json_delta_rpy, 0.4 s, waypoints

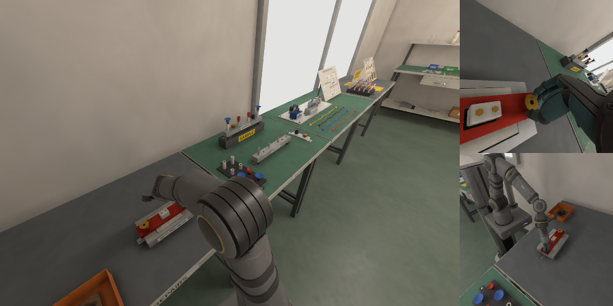R 506 14 65, 1 0 -100, 79 -61 0, 18, tips 8 23 103, 18 56 105, 3 51 104. Base. Camera 12 110 625, 69 -44 -58, -54 -84 0

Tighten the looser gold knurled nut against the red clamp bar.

{"arm": {"position": {"x": 1.7, "y": 3.0, "z": 0.9}, "rotation": {"roll": -0.2, "pitch": 0.1, "yaw": -13.3}, "grip": 0.01, "thumb": {"thumb_x": 15.7, "thumb_y": 20.9, "thumb_z": -8.1}, "index": {"index_x": -0.8, "index_y": -13.8, "index_z": -4.8}, "middle": {"middle_x": 0.1, "middle_y": -1.5, "middle_z": -1.2}}}
